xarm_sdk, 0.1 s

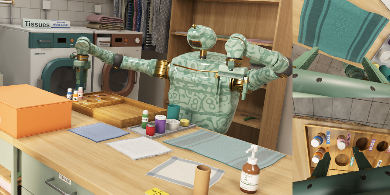R 395 -612 130, 1 1 -100, -99 -13 -2, 56. L 516 297 234, 1 1 -100, -4 -100 -1, 110. Base. Camera 2022 754 545, -85 -48 -22, -51 86 8
right.set_servo_cartesian([395.1, -612.0, 130.5, -179.1, 0.5, -82.7])
right.set_gripper_position(436)
left.set_servo_cartesian([516.2, 296.7, 234.0, -179.6, -0.6, -2.3])
left.set_gripper_position(850)
base.move(0.0, 0.0, 0.0)

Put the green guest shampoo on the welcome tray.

right.set_servo_cartesian([404.0, -584.2, 134.8, -179.6, 0.4, -77.5])
left.set_servo_cartesian([516.3, 297.1, 233.9, -179.7, -0.6, -2.3])
base.move(0.1, 0.0, 0.0)
